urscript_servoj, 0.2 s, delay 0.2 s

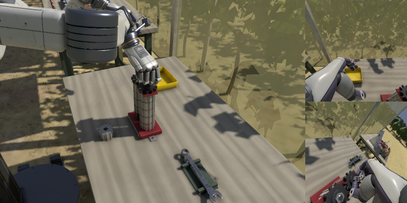R joints 89 39 -104 106 59 -102 135, 540 -230 219, 1 1 -100, 40 -92 -1, 8, tips 18 30 107, 18 62 108, 6 43 74, -10 40 66, -21 39 60. L joints 33 16 -30 115 21 -86 68, 574 41 291, 15 -56 -82, -97 -26 0, 72, tips 15 -3 124, 24 -90 125, 6 -90 125, -10 -40 66, -21 -39 60. Torso joints 764. Base. Camera 274 -877 677, 32 73 -61, 92 -40 1
servoj([1.5545, 0.6734, -1.8235, 1.8464, 1.0273, -1.7727, 2.3570]) # right
rq_move(234) # right
set_thumb([0.018, 0.030, 0.107]) # right
set_index([0.018, 0.062, 0.108]) # right
set_middle([0.006, 0.043, 0.074]) # right
set_ring([-0.010, 0.040, 0.066]) # right
set_little([-0.021, 0.039, 0.060]) # right
servoj([0.5840, 0.2754, -0.5196, 2.0109, 0.3596, -1.5069, 1.1875]) # left
rq_move(64) # left
set_thumb([0.015, -0.003, 0.124]) # left
set_index([0.024, -0.090, 0.125]) # left
set_middle([0.006, -0.090, 0.125]) # left
set_ring([-0.010, -0.040, 0.066]) # left
set_little([-0.021, -0.039, 0.060]) # left
set_torso([0.764])
set_base([0.000, 0.000, 0.0000])

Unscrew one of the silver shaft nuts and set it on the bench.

servoj([1.5382, 0.6109, -1.7984, 1.7463, 1.1358, -1.8671, 2.5259]) # right
rq_move(246) # right
set_thumb([0.018, 0.033, 0.105]) # right
set_index([0.019, 0.056, 0.106]) # right
set_middle([0.006, 0.043, 0.072]) # right
set_ring([-0.010, 0.040, 0.064]) # right
set_little([-0.021, 0.039, 0.058]) # right
servoj([0.5820, 0.2770, -0.5180, 2.0109, 0.3615, -1.5041, 1.1865]) # left
set_middle([0.006, -0.089, 0.125]) # left
set_little([-0.020, -0.039, 0.060]) # left
